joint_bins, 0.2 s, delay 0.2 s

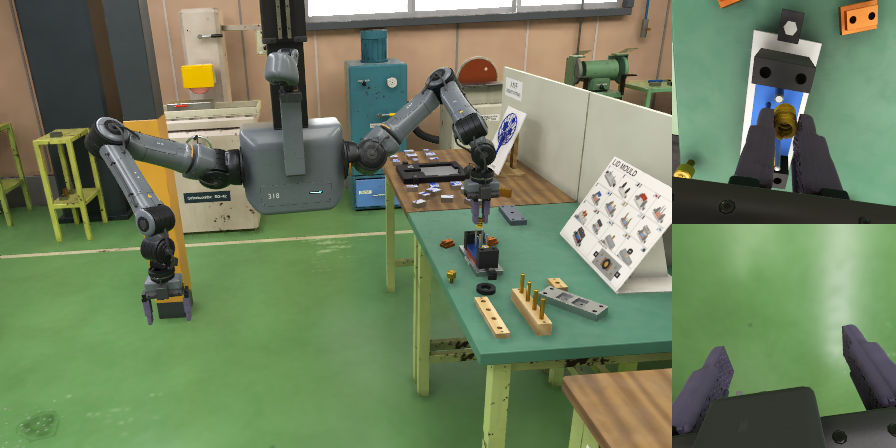R joints -36 127 8 124 -46 7 142, 363 -394 782, 0 0 -100, 0 -100 0, 94. L joints 25 131 -35 124 -65 28 104, 257 544 947, 0 0 -100, 8 100 0, 19. Torso joints 268. Base. Camera 1799 -88 1574, -93 11 -36, 14 99 -4

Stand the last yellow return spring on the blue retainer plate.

128 128 128 128 128 128 128 255 128 128 127 128 128 128 128 0 128 128 128 128
